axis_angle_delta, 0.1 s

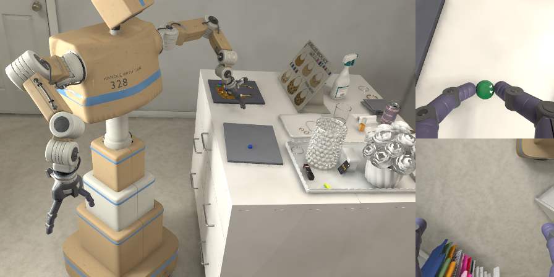R 405 -525 176, 0 0 -100, 0 100 0, 126, tips 0 -74 146, 0 74 147. L 275 604 59, 28 46 -84, 86 -52 0, 19, tips 0 18 146, 0 -17 146. Base. Camera 1188 -994 1071, -47 68 -56, 78 62 9

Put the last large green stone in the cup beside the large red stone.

right position: 0.0 0.0 0.0
left position: -4.6 2.4 0.0; rotation: 0.00 0.01 1.00 9.5; gripper: 1.6; thumb: 0.0 -0.1 0.0; index: 0.0 0.2 -0.1
base: 0.0 0.0 0.0
